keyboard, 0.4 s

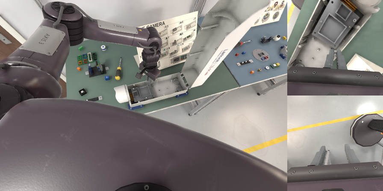R 524 549 -194, 0 100 0, -98 0 -18, 50. L 30 638 386, 0 100 -1, -72 0 69, 8. Base. Head 20 66. Camera 1595, 0 91 41, 100 0 0

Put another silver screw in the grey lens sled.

L> d3 f32 w1 x8
